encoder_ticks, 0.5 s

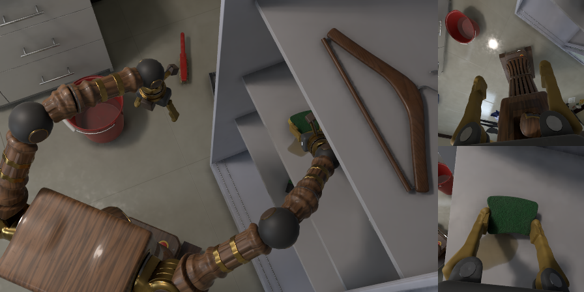R joints 138 36 -2 74 26 -34 -82, 629 -428 929, 63 34 -70, 50 -87 3, 74. L joints 148 -9 35 73 -12 -75 38, 467 -4 1027, 0 0 -100, 0 -100 0, 100. Torso joints 266. Camera -15 -337 2291, 33 9 -94, 37 -93 4
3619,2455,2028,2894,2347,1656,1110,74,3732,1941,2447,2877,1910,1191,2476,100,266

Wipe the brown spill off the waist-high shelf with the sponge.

3741,2560,1930,2975,2289,1637,1050,73,3731,1941,2447,2875,1910,1190,2476,100,266
